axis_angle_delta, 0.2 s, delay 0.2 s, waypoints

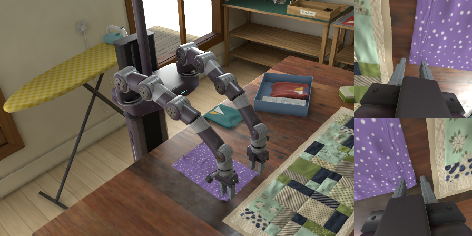R 624 -89 34, 10 0 -99, 99 4 10, 38. L 603 127 29, 0 -1 -100, -100 -4 0, 38. Base. Camera 1403 -884 1214, -67 48 -56, 63 78 -9

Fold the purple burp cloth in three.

right position: -1.3 0.3 1.6; rotation: -0.11 0.99 -0.06 1.8; gripper: 3.8
left position: -1.0 -0.2 1.6; rotation: 0.97 -0.13 0.21 0.4; gripper: 3.8
base: 0.0 0.0 0.0
